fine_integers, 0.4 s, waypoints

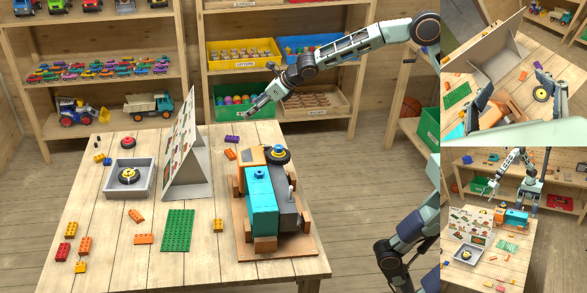R 695 -294 266, 62 -31 -72, -44 -90 1, 108. Base. Camera 776 1010 1015, 3 -82 -57, -100 0 -5
69507,-29449,26589,26930,-6180,10832,10751,0,0,0

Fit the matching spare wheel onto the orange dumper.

64319,-35944,12824,27370,-5779,10524,10749,2,0,1
